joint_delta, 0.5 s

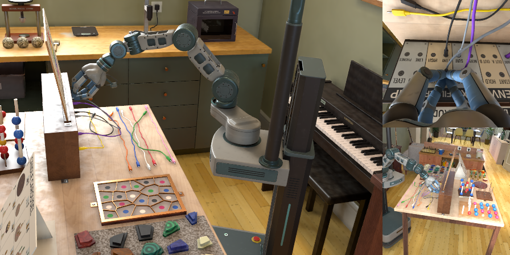R joints 54 -56 36 76 -21 26 -56, 772 1 142, 60 34 -72, 9 87 49, 3, tips 0 -13 158, 12 0 158, 0 9 156, -10 0 157. Torso joints 553. Base. Camera 39 1670 925, 12 -88 -45, -98 -17 7

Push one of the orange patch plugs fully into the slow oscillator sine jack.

R537473459549493491493520t500492499i508500500m500512501r489500500
